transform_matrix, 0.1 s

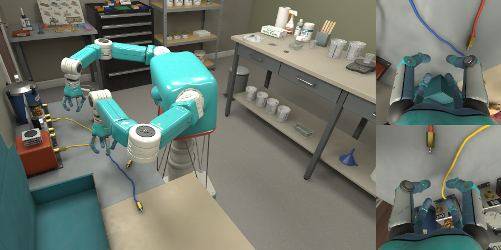R 539 -80 98, 15 -2 -99, 85 52 12, 45, tips 0 -29 123, 29 0 123, 0 29 123, -29 0 123. L 404 266 90, 6 12 -99, -96 -27 -10, 45, tips 0 29 123, 29 0 123, 0 -29 123, -29 0 123. Base. Camera 336 1087 768, -26 -77 -58, -96 29 5
right matrix: -0.509 0.848 0.147 0.539 0.856 0.517 -0.020 -0.080 -0.093 0.116 -0.989 0.098; gripper: 0.045; thumb: 0.000 -0.029 0.123; index: 0.029 0.000 0.123; middle: 0.000 0.029 0.123; ring: -0.029 0.000 0.123
left matrix: 0.280 -0.958 0.064 0.404 -0.955 -0.270 0.124 0.266 -0.101 -0.095 -0.990 0.090; gripper: 0.045; thumb: 0.000 0.029 0.123; index: 0.029 0.000 0.123; middle: 0.000 -0.029 0.123; ring: -0.029 0.000 0.123
base: 0.000 0.000 0.000

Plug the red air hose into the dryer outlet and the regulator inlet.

right matrix: -0.479 0.866 0.145 0.534 0.873 0.488 -0.025 -0.080 -0.092 0.115 -0.989 0.099; thumb: 0.000 -0.030 0.123; ring: -0.030 0.000 0.123
left matrix: 0.336 -0.941 0.047 0.394 -0.936 -0.328 0.130 0.272 -0.107 -0.088 -0.990 0.090
